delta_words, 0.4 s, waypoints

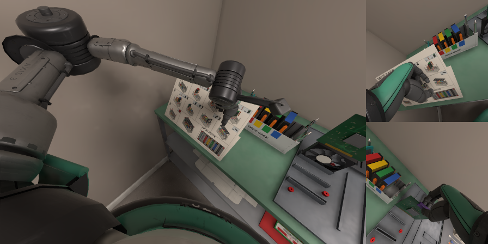R 522 245 197, 11 99 -9, 64 0 77, 3, tips 15 37 124, 23 56 125, 6 55 125, -10 43 56, -22 42 51. L 149 327 283, 0 100 0, -52 0 -85, 9, tips 15 -30 124, 15 -63 125, 7 -44 75, -10 -41 66, -22 -39 59. Base. Head 17 49. Camera 567, -1 77 64, 100 1 0

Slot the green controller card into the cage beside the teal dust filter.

R left 48 up 15 away 89 tipaway 1 ccw 25 close 3t501512495i499493497m500494497r500500500l501499501 L right 0 open 1t500500501i500500500m500500500r500500499l500500499 B500500500 E500499
